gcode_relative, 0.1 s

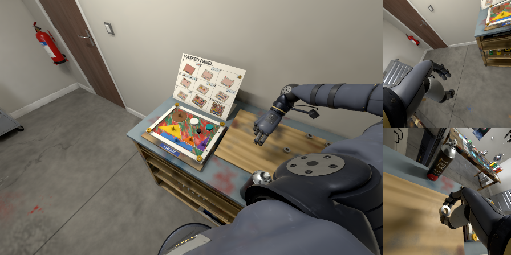R 281 -499 984, 0 0 -100, -19 98 0, 24, tips 15 26 124, 24 66 125, 6 66 125, -10 43 56, -22 42 51. L 376 481 1241, 0 0 -100, -94 34 0, 34, tips 15 -22 124, 24 -72 126, 6 -71 125, -10 -40 66, -22 -39 60. Base. Head -30 49. Camera 118 -40 1497, 57 -33 -75, -50 -87 0

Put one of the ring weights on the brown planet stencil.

T1 G91 G1 X25.8 Y13.4 Z0.4 A-0.1 B-0.1 C-3.7 S9.8
T2 G91 G1 X0.0 Y0.0 Z0.0 A0.0 B0.0 C0.0 S34.2
